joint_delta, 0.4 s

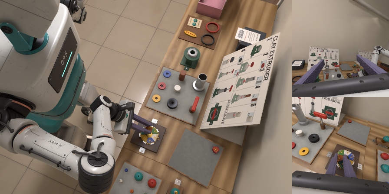R joints 99 17 -129 128 -147 78 128, 439 -74 43, 67 3 -74, 4 -100 0, 21. L joints -15 31 91 143 -53 86 5, 266 321 391, 81 -58 -7, -53 -78 33, 128. Torso joints 347. Base. Camera 481 -360 1011, -7 40 -91, 98 19 1

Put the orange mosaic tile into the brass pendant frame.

R496496501497499502502493 B500500500
